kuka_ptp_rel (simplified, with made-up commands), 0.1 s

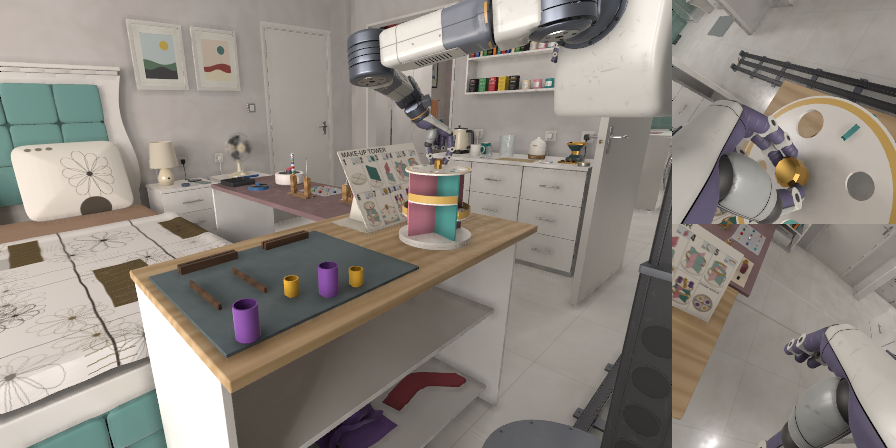R joints 107 96 -66 129 -86 92 -146, 370 -390 542, 0 0 -100, 100 0 0, 96, tips 15 -12 123, 21 106 124, 4 106 125, -13 107 122, -28 104 102. L joints 80 29 -95 86 114 -60 -62, 507 21 250, 0 1 -100, 33 94 1, 24, tips 15 -27 125, 24 -66 126, 6 -66 126, -10 -40 66, -21 -39 60. Torso joints 857. Base. Camera -324 876 403, 82 -49 -29, -51 -86 -3

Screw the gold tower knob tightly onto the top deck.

R: PTP_REL {A1 -0.05, A2 -0.03, A3 -0.06, A4 -0.08, A5 -0.05, A6 -0.06, A7 -0.05}
L: PTP_REL {A1 -0.09, A2 0.30, A3 0.00, A4 0.42, A5 -0.49, A6 0.73, A7 1.17}
L: GRIP(9.6)
L: SET_thumb({thumb_x 0.6, thumb_y -4.7, thumb_z -2.2})
L: SET_index({index_x -0.3, index_y 1.1, index_z -0.8})
L: SET_middle({middle_x 0.0, middle_y 1.9, middle_z -1.1})
L: SET_ring({ring_x 0.0, ring_y 0.1, ring_z -1.6})
L: SET_little({little_x 0.2, little_y 0.3, little_z -1.2})
